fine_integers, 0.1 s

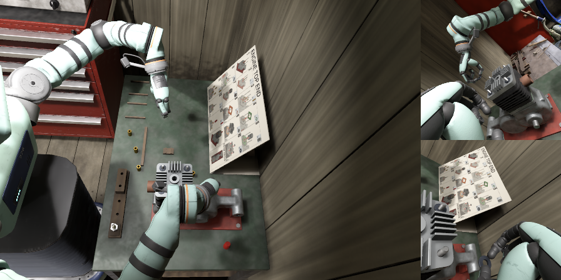R 601 -58 1051, 3 2 -100, 73 68 4, 6, tips 15 25 91, 16 50 92, 6 37 53. L 473 188 1082, 8 -20 -98, -37 91 -21, 15, tips 14 -20 90, 14 -58 91, 6 -36 62. Base. Camera 512 -331 1797, 12 51 -85, 99 -2 13
60132,-5798,105146,12526,28566,463,622,1492,2496,9063,1554,5023,9226,565,3733,5343,47336,18841,108217,-5926,30264,-3237,1452,1415,-2025,9039,1408,-5836,9140,557,-3638,6215,0,0,0

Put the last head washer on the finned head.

56572,-3693,105248,12002,28884,550,0,1501,3069,8778,1641,4437,8936,563,3735,5334,47328,18853,108240,-5928,30251,-3239,1484,1432,-2043,9040,1403,-5830,9142,557,-3689,6166,-5,12,2
